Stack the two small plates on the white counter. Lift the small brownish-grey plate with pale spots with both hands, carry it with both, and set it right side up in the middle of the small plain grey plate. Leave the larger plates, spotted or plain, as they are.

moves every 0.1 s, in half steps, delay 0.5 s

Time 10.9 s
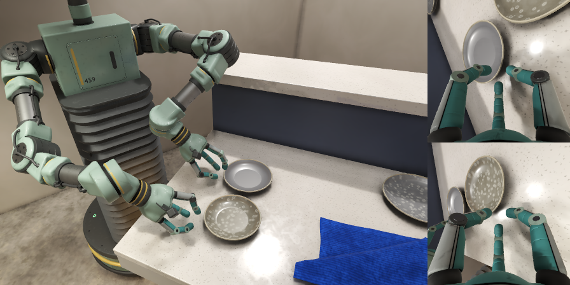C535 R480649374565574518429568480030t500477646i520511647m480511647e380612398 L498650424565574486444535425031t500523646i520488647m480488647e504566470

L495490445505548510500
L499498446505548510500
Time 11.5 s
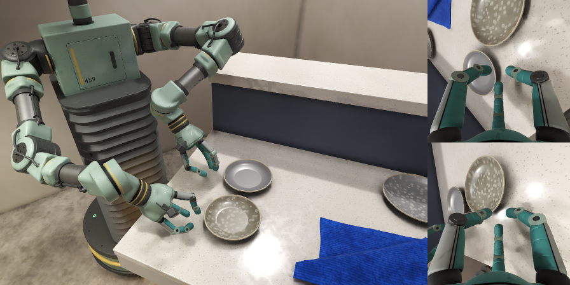C535 R480649374565574518429568480030t500477646i520511647m480511647e380612398 L492643414549580466417532455030t500523646i520488647m480488647e509562476

hold
L500502498500506502500
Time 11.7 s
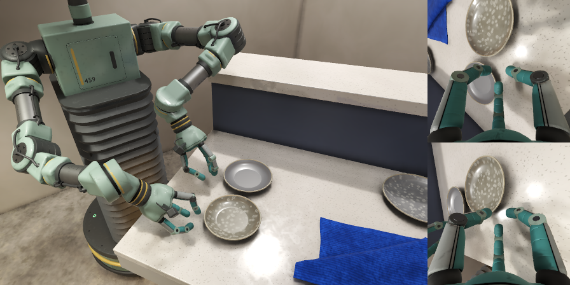C535 R480649374565574518429568480030t500477646i520511647m480511647e380612398 L492643409541582461410530467030t500523646i520488647m480488647e510563478

hold
hold
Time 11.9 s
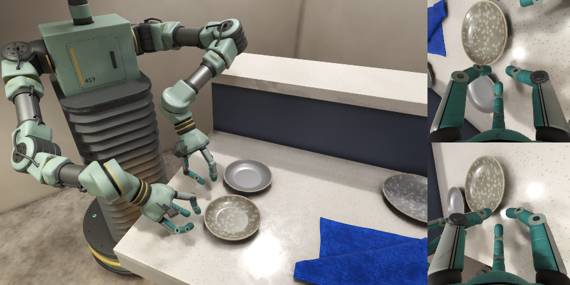C535 R480649374565574518429568480030t500477646i520511647m480511647e380612398 L492645406535584458407528478030t500523646i520488647m480488647e512565480

hold
R514514503 L505516492
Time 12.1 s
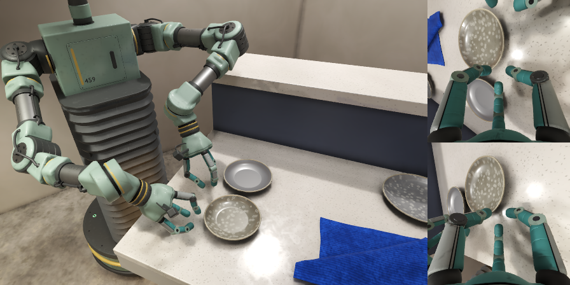C535 R480649374565574518429568480030t500477646i520511647m480511647e380612398 L493647404531585457405527485030t500523646i520488647m480488647e512566481

R530530506500498502500 L512536481
R539540509 L516550475500500498500
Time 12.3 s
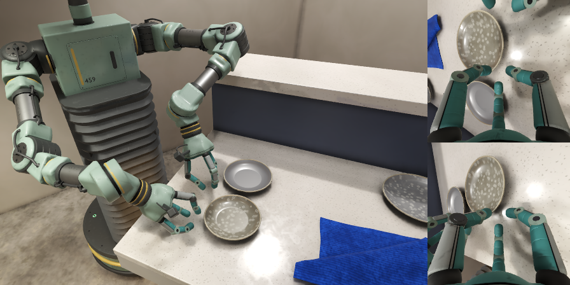C535 R480649374565574518429568480030t500477646i520511647m480511647e380612398 L493647404530585456405526486030t500523646i520488647m480488647e513566481

R539540511 L518550475
R529532508 L516538481
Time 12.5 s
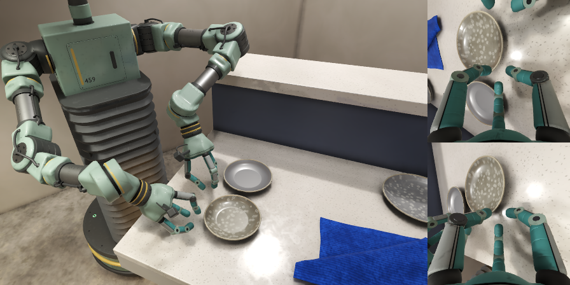C535 R480649374565574518429568480030t500477646i520511647m480511647e380612398 L493647404529585456404526487030t500523646i520488647m480488647e513566481

R521524510 L509528485
R511512507
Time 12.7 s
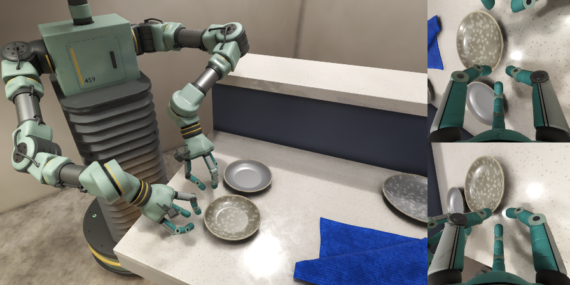C535 R482651374565574518429568480030t500477646i520511647m480511647e382612399 L493649403530585456404526486030t500523646i520488647m480488647e512568480

L500506496
hold
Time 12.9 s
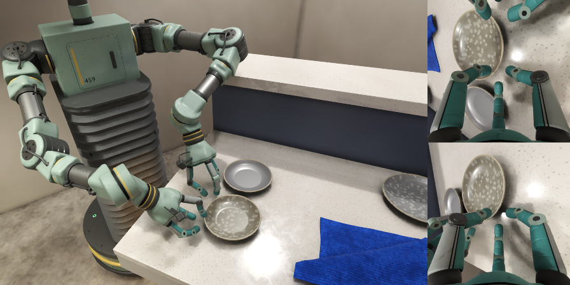C535 R485654375564574519429567479030t500477646i520511647m480511647e387611401 L495654400530585456405527486030t500523646i520488647m480488647e512571479

hold
R496496502
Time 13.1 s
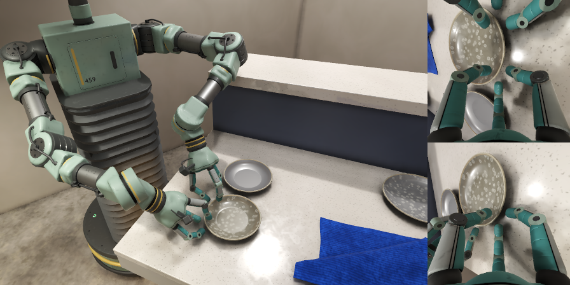C535 R488657375564574519429567479030t500477646i520511647m480511647e390611403 L497657399530585456405527487030t500523646i520488647m480488647e511574478

hold
hold
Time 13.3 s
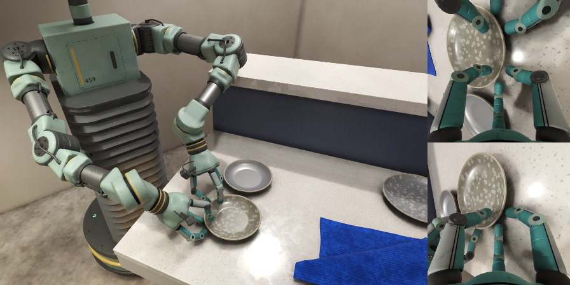C535 R489658376564574519429567479030t500477646i520511647m480511647e391611404 L497658398530585456405527487030t500523646i520488647m480488647e511575478

hold
R496496502
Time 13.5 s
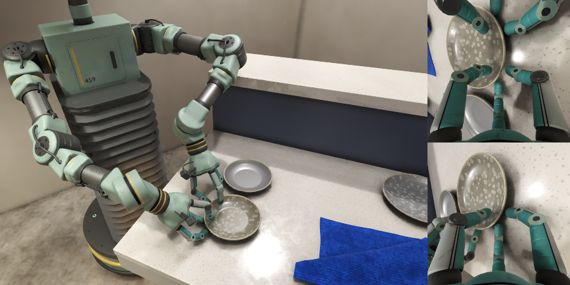C535 R489658376564574519429567479030t500477646i520511647m480511647e392611404 L497658398530585456405527486030t500523646i520488647m480488647e511575478

Lt500501500
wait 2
Rt500505500i496497500m504497500 Lt500496500i496503500m505503500
hold
Rt500505500i495497500m505497500 Lt500496500i496503500
Rt500505500i495497500m505498500 Lt500496501i495503500m505503500
Rt500505500i495498500m505498500 Lt500496500i495502500m505503500
Rt500505500i495498500m505497500 Lt500495500i495502500m505503500
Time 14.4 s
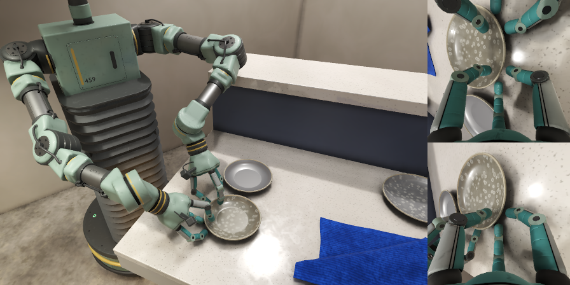C535 R489658376564574519429567479030t500477646i520511647m480511647e391611404 L497658398530585456405527486030t500523646i520488647m480488647e511575478

Rt500505500i495497500m505497500 Lt500494500i495503500m505503500
Rt500499500i495497500m505497500 Lt500495500i499501500m505503500
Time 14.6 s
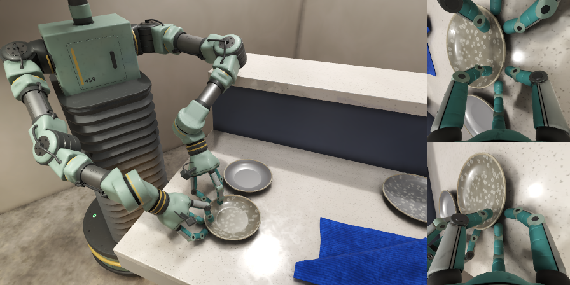C535 R489658376564574519429567479022t500481647i517509647m483509647e391611404 L497658398530585456405527486023t500520646i517490647m484490647e511575478

Rt500499500i495497500m505497500 Lt500495500i500500499m505503499
Ri495497499m505497499 Lt500495500m506503499
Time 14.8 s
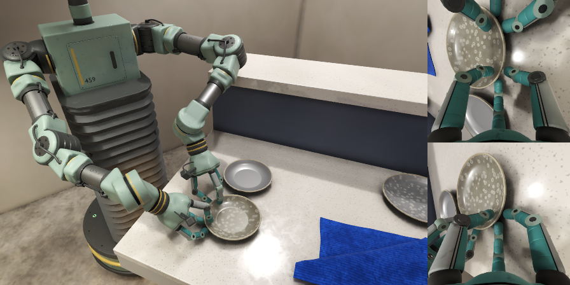C535 R489658376564574519429567479017t500484647i514508647m486508647e391611404 L497658398530585456405527486018t500518647i515492647m486492647e511575478

Rt500506498i494496497m506497497 Lt500495500m505503499
Rt500516492i483490487m517490487 Lt500495500
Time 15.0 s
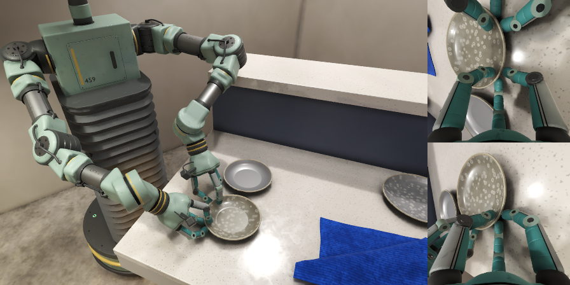C535 R489658376564574519429567479011t500486647i511507647m488507647e391611404 L497658398530585456405527486013t500515647i513492647m489493647e511575478

Rt500524486i473485477m526485477 Lt500497498i494503498m505503497
Rt500526483i470483472m529484473 Li495503498
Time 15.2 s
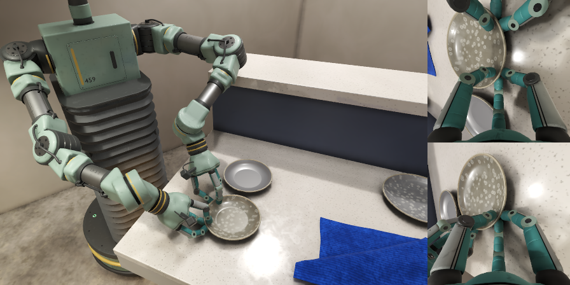C535 R489658376564574519429567479007t500486647i509505647m491505647e391611404 L497658398530585456405527486008t500511647i513493648m491495647e511575478

R496490502t500525484i471483474 L498492502t500496498i493504498m506504497
R496482502m528484475 L498484502t500492496i489506495m511506494
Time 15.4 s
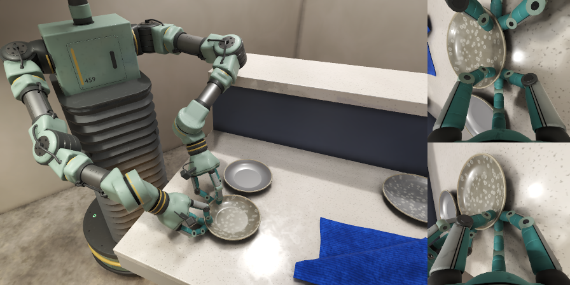C535 R489658376564574519429567479005t500485647i507504647m493504647e391611404 L497658398530585456405527486005t500509647i513493647m493496647e511575478

R496470502 L498472502t500482490i478512486m523513484
R496458504 L498458502t500474482i468518474m532518471
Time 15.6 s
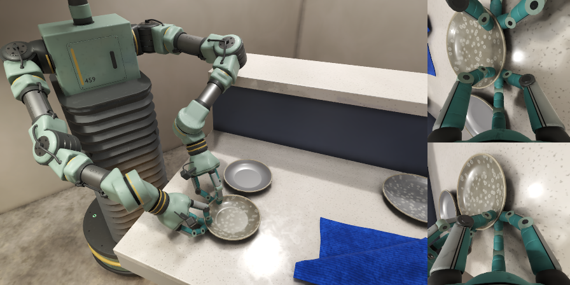C535 R489658376564574519429567479001t500488646i506503646m495503646e391611404 L497658398530585456405527486004t500507648i514492647m494496648e511575478

R496448502 L498448502m532518470
R496442502 L496446502
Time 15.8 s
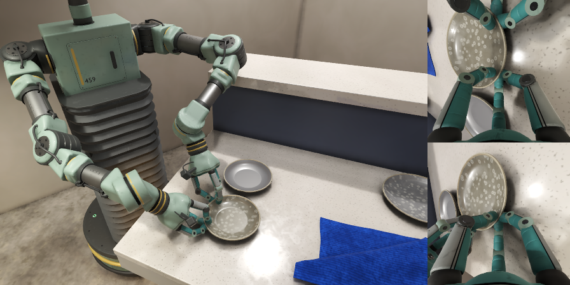C535 R489658376564574519429567479000t500489646i505503645m495503645e391611404 L497658398530585456405527486003t500508647i512494647m494497647e511575478

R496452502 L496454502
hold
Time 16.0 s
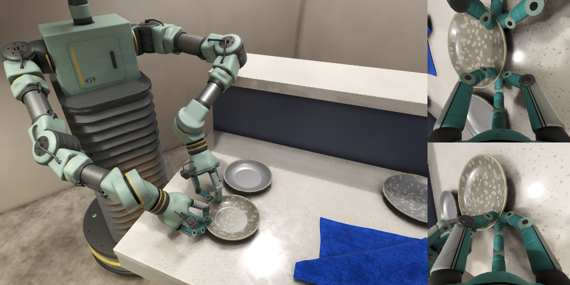C535 R489657376564574519429567479000t500489646i505504645m495503645e391610403 L497657398530585456405527486001t500507646i511494646m494497647e511574478

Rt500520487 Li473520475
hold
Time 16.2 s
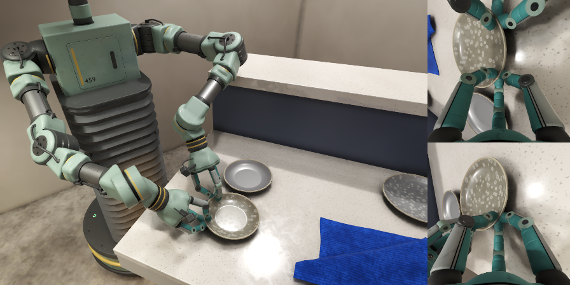C535 R489653376564575519428567479000t500489646i505504645m495503645e390609402 L497653398530585456405527486000t500506646i510495646m494498647e511571478

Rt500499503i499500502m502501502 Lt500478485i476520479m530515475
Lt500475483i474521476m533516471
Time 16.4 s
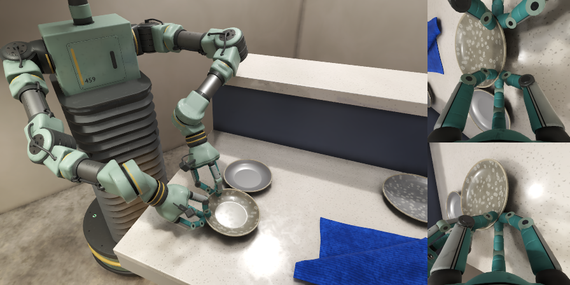C535 R489649376564574519429567479000t500493644i505502645m495501645e390607401 L497649398530585456405527486000t500506646i508492646m494499647e512569479

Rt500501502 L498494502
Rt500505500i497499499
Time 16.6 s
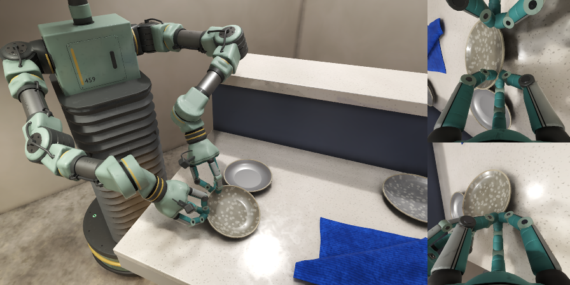C535 R489647376564574519429567479000t500493644i505502645m495501645e390607401 L497648398530585457405527486000t500506646i507492646m494499647e511568479

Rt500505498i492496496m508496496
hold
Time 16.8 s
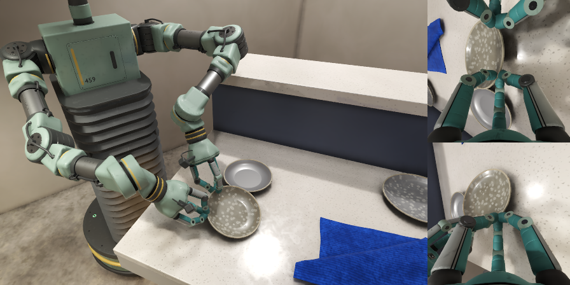C535 R489647376564574519429567479000t500492645i505502646m494502646e390607401 L497648398530585457405527486000t500506646i507492646m494499647e511568479

Rt500504497i493496496m507496496
Ri493496496m507496496 L498496502500500500500
R494496501500500498500t500503498i495497496m505498496 L498502502
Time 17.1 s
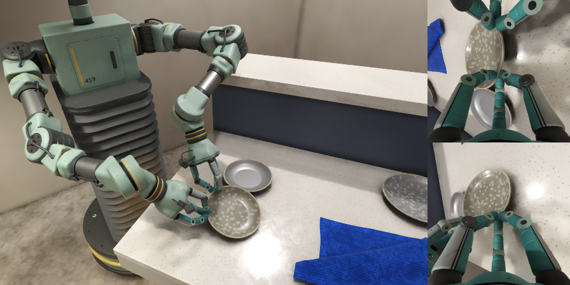C535 R489647376564574519429567479000t500492648i507504648m493503648e390607401 L497648398530585456405527487000t500506646i507492646m494499647e512568479

R490498501500498496500t500497499i502501498m498502498 L498510502
R484500499502496494500t500490500i510506499m491506499 L498520502
R480504496503496492500t500489500i511507499m489507499 L498528502t500478485i477519479m530515475
R482508495503494492500m491506500 L498530502t500482489i482517485m525512481
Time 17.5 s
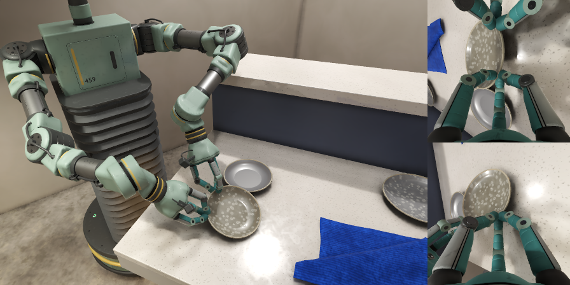C535 R489647376564574519429567479000t500492647i506503648m494503648e389607401 L497648398530585457405527487000t500506646i507492646m494499647e512567479

R484514495503494492500i505503500 L498532502
R488516497503494492500 L498528502
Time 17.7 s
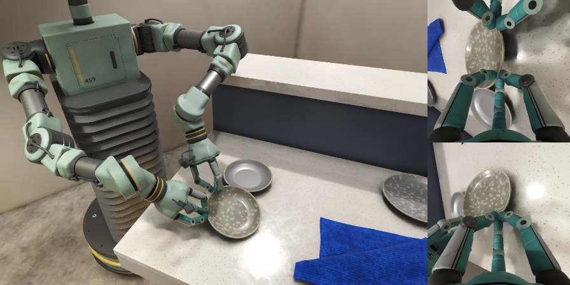C535 R488648376565574519429567479000t500491647i506503647m493503647e389607401 L497648398529585457404526487000t500506646i507492646m494499647e512568479

R490516497503496492500 L498524502
R492512499503496492500 L498518502t500479486i479518482m528514477
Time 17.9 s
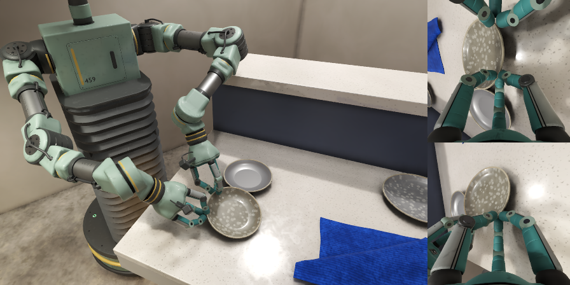C535 R487648375566572520431569479013t500484647i512507646m488507646e388608400 L497650398530585457404526487000t500506646i507492645m494499647e511570479

R494510498500496494500 L498512502t500477484i476519479m530515474
R496506502 Lt500479486i478518482m528514477
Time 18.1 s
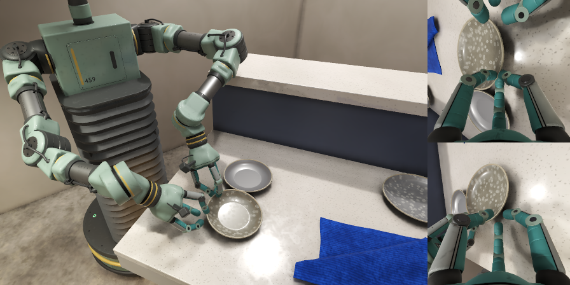C535 R486649375567571522433571478023t500480647i516510646m483509646e387609400 L497653398530585457405527487000t500506646i507492645m494499647e511572478

R498502502500498498500 Lt500481487i481517484m526513479
Lt500478486i478518481m529515476
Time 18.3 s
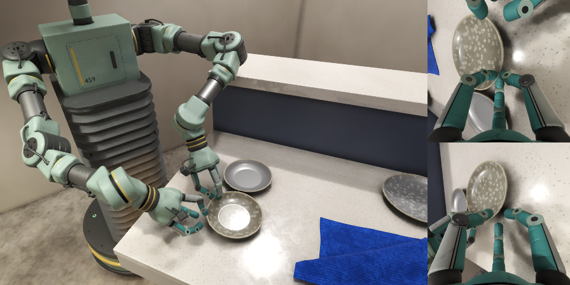C535 R485651374568569524435572478024t500480647i517510646m483510646e386610400 L497656398530585457405527487000t500506646i507492645m494499647e511573478

Lt500476483i475520478m531516472
Lt500475482i474520476m533517470
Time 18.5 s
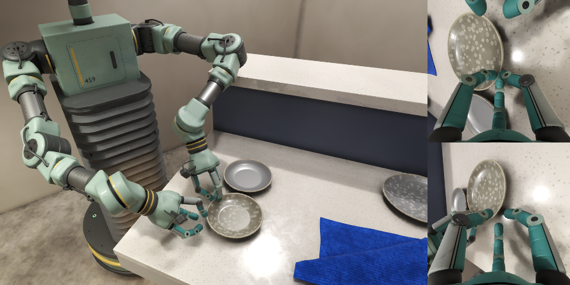C535 R485652374569568525436574477024t500480647i517510646m483510646e386611401 L497657398530585456405527487000t500506646i507492645m494499647e511574478

hold
R498498504500500498500t500501500 Lt500482489i481515485m524512481
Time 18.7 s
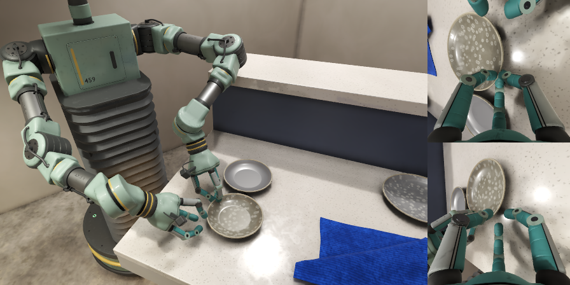C535 R485652374570567525437574477024t500480647i517510646m483510646e387611401 L497657398530585456405527487000t500506646i507492645m494499647e511574478

R503502506500502496500t500504498i495497498m505497498 Lt500495498i494505497m508504496
R507508511502502494500t500501500i500499500m501500500 L498500504t500501500i501500500m499500500
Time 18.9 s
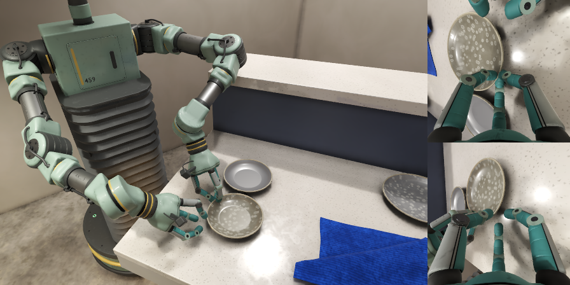C535 R485653374570567526437574477024t500480647i517510646m483510646e387611401 L497657398530585456405527487000t500506646i507492645m494499647e511574478

R513512513502502494500t500504498i496497498m505497498 Lt500502500i502499500m498499500
R513514513502502494500t500506498i493496497m507496497 Lt500503499i503499499m497498499
R513514511500502494500t500499501i501501501m499500501 L498500502500498500500t500504499i503499500m496498499
R513512509 L500500502498494500500t500509500i510497501m491494500
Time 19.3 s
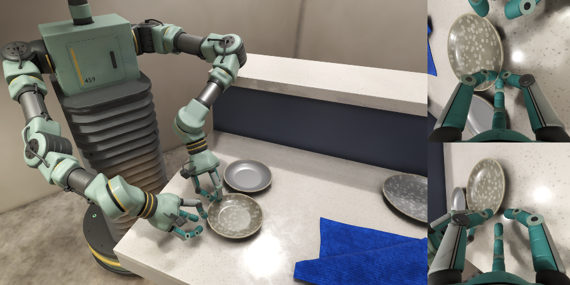C535 R485653374570567526437574477023t500480647i517510646m483510646e387611401 L497657398530585456405527487000t500506646i507492645m494499647e511574478

R511510509500502496500t500496502 L500500500498490498500t500509500i512497501m493494500
R509508509 L500500498496486498500i509499501
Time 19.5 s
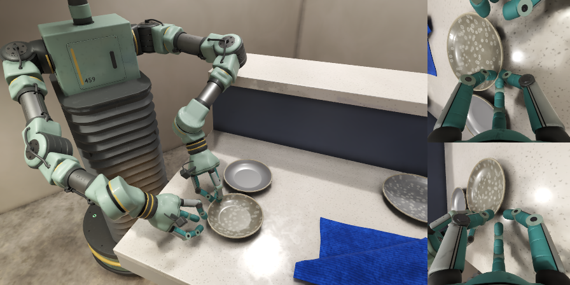C535 R486653374571565525438576478019t500482646i515508646m485509646e387612402 L497657398530585456405527487003t500508647i508491646m492498648e511574478

R507506509 L498502498496486496500t500503500i502501501
R505506506500500500500 L498502498496486498500i497503501
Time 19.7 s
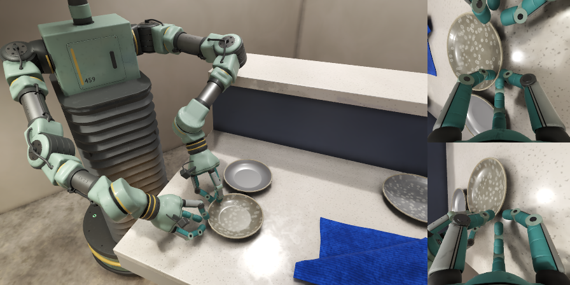C535 R488655375572564526439577479011t500486645i512506644m489507644e388613403 L497657398530585456405527487006t500510646i510490645m491497647e511575478

R505502506 L498502500496490498500
R503500506 L500500500498492498500i497502500
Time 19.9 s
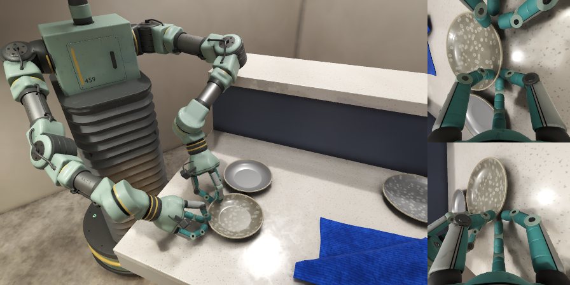C535 R489656376573563525440577479018t500482646i514508646m486508646e390613404 L497658398531585456405527485015t500514646i514489646m487495647e511575478

hold
R498498504
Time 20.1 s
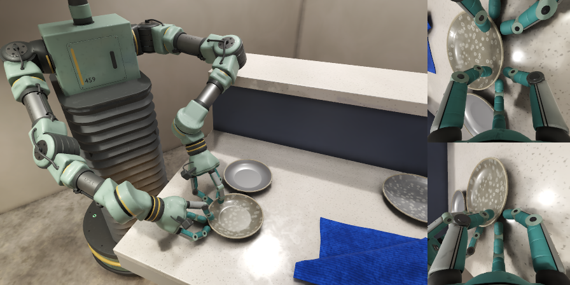C535 R490657376574563525441578480020t500482647i516509646m485509647e391614405 L497658398533584457406527481024t500519646i520488646m484492647e510575476

hold
Lt500501501
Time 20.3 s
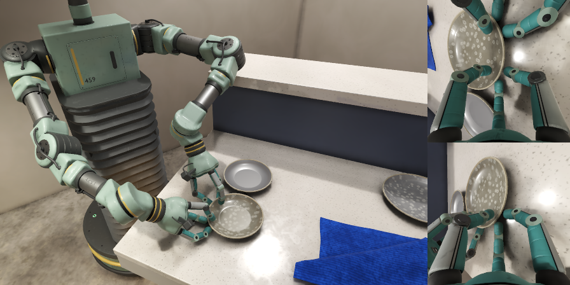C535 R491658376574563525441578479020t500482647i516509646m485509647e392613405 L497658398535583457407528477023t500519646i519489647m484491647e509576476

hold
Rt500501500m501500500 Li499501500m501500500
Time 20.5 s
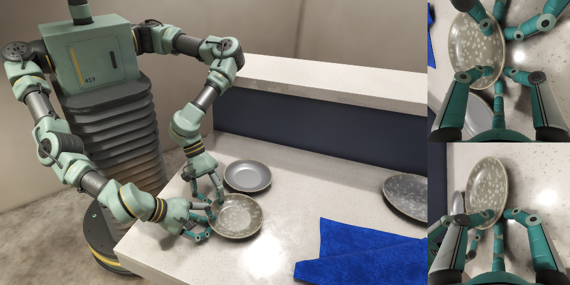C535 R492658377574563525441578480020t500482647i516509646m485509647e393613406 L497658398536583457407528475022t500519646i517490647m484491647e509576475

Rt500505500i496498500m504498500 Lt500496501i495503500m505502500
L502500500t500496500
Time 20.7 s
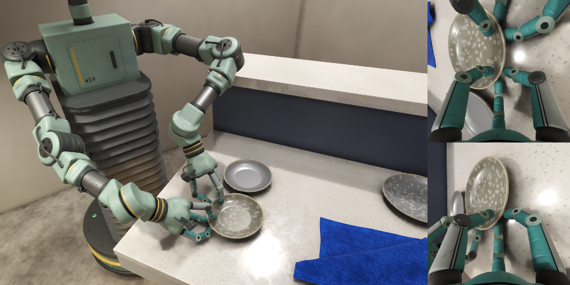C535 R492658377574563525441578479020t500482647i516509646m485509647e393613406 L497658398537583458407528474022t500519646i517491647m484491647e509576475

Rt500505500i496498500m504498500 Lt500495500i495503500m505503500
Rt500505500i496498500m505498500 L502500500t500495500i495503500m505503500
Rt500500499i496498500m505498500 Lt500495500i499500500m505503500
Rt500499500i496498500m505497500 Lt500495500i500500499m505503500
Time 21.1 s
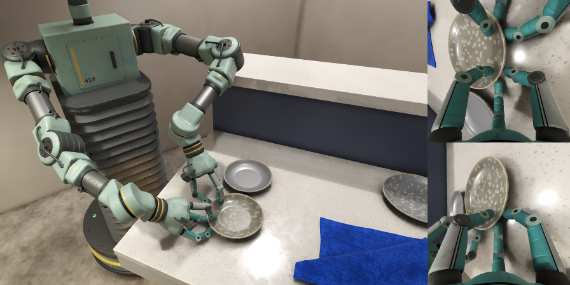C535 R492659377574563525441578479019t500482647i516509646m485508647e393612406 L497658398537583458407528474021t500518646i516491647m484491647e509576475

Ri495497500m505497500 Lt500495500m501500499
Ri495497500m505497500 Lt500495500m500500499
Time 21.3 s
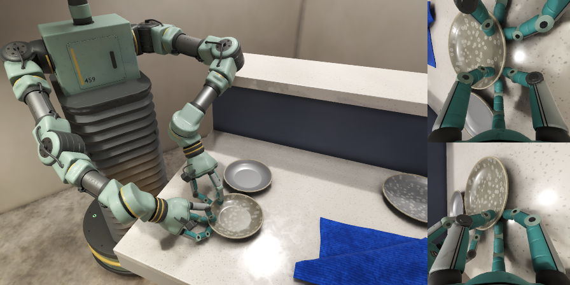C535 R492659377574563525441578479013t500486647i513507647m487507647e393612406 L497658397537583458408528474014t500515647i513493647m487492647e509576475

Ri495497500 Lt500498500i498501499m503501499
Rt500507497i492495495m508495495 Lt500493495i488506494m513507493
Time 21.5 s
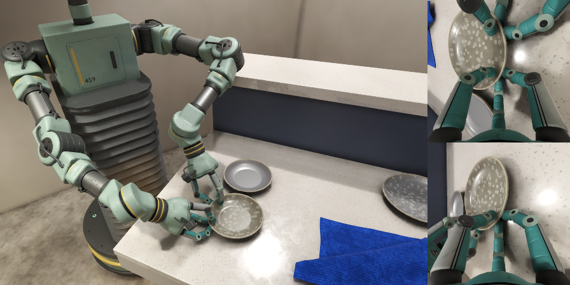C535 R492658377574563525441578479009t500488647i511506647m489506647e393612406 L498659397537583458408528474009t500512647i512494648m490494647e509576475

Rt500517491i481489485m520488484 Lt500484489i476513484m524514483
Rt500526484i471484473m530483472 Lt500477483i468518474m532518472
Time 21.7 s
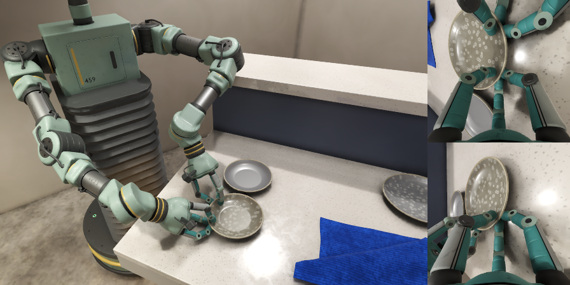C535 R492659377574563525441578479007t500486647i509505647m492505647e393613406 L498659397537583458408528474006t500509647i513493647m491495647e509576475

Rt500526483i471483472m531482471
Ri471483473
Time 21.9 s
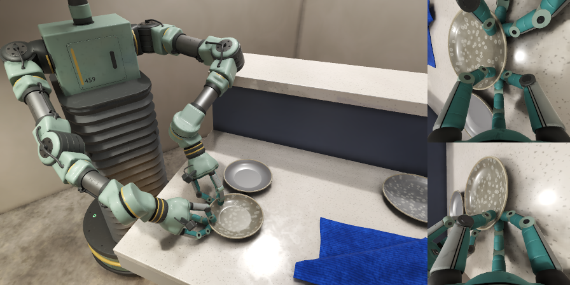C535 R492659377574563525441578479005t500485647i507504648m493504648e393613406 L498659397537583458408528474005t500507647i513493647m491495647e509576475

L498496502
hold
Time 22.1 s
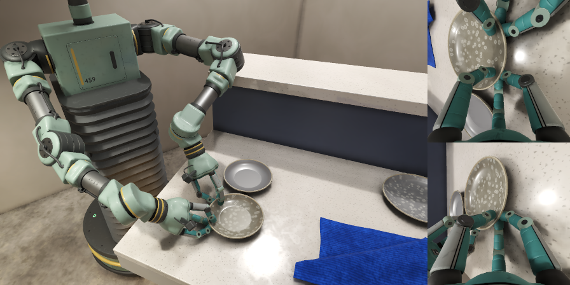C535 R492659377574563525441578479003t500487647i506503647m494503648e393613406 L498659397537583458408528474002t500506646i511494646m493496646e509576475

hold
hold
